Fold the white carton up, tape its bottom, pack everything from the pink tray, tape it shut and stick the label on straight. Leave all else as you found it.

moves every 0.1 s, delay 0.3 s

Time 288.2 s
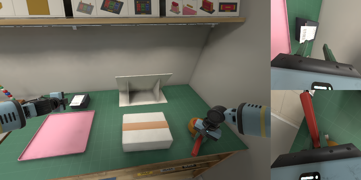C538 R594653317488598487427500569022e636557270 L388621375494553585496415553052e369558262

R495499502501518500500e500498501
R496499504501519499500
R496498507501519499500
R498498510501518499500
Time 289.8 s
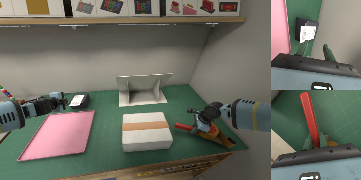C538 R592652336484598506535500594022e633557275 L388620374494553585496415553052e368558262

R512499532500519498500e484503517
R513498532500518498500e483503518
R514499532500518499500e481505518
R515500532500519499500e479508520
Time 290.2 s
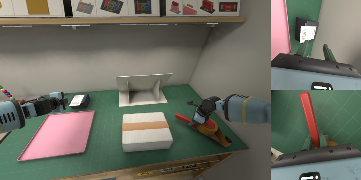C538 R596652349486598511561500580022e628559281 L388620374494553585496415553052e368558262

R515498535501519499500e476509520
R514501532500517498500e471513520
R508504519500510498500e479512515
R503507506500503499500e489509508
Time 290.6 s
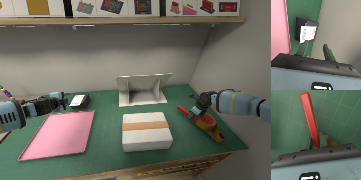C538 R602652364489598515581500559022e620562288 L388620375494553585496415553052e368558262

R502508500500501499500e495506504
R500505500499501500528e496503503
Re497502502
R500501499
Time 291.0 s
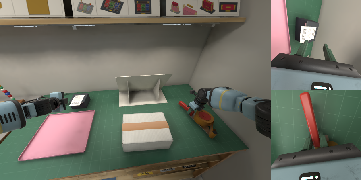C538 R606655372492598516589500545022e611567294 L388621375494553584496415553052e369558262

hold
hold
hold
hold
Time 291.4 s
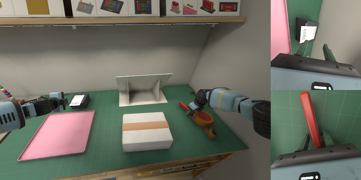C538 R606656372492598516590500544046e610568294 L388620374494553585496415553052e369558262

R500492499
R501482498
R502468495500499500500
R500459493501496500493
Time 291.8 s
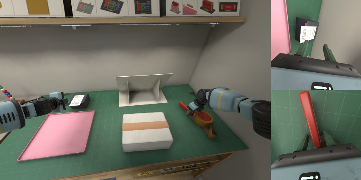C538 R606656372492599515590500544050e610568294 L388620374494553585496415553052e368558262

R496465493502490499500
R491479493502484498488e510483493
R489489494501482497500
R488493495502482497494
